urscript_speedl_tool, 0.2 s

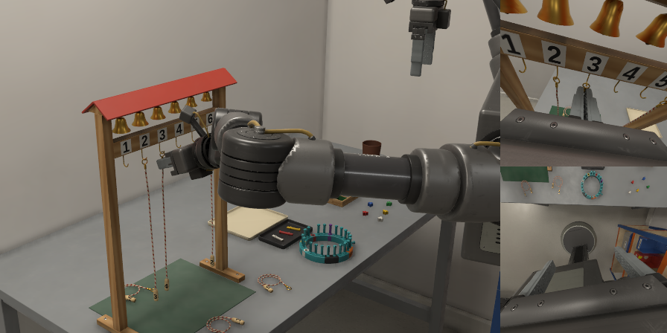R 357 297 1345, 0 100 0, 42 0 91, 110. L -175 486 1264, -71 39 59, 64 0 77, 3. Base. Camera 835, 0 36 93, 100 0 0

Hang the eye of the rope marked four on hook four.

speedl(in_tool([0.000, 0.000, 0.000, 0.00, 0.00, 0.00]), a=5) # right
rq_move(0) # right
speedl(in_tool([0.009, -0.002, -0.023, 0.00, 0.00, 0.00]), a=5) # left
rq_move(255) # left
set_base([0.000, 0.000, 0.00])
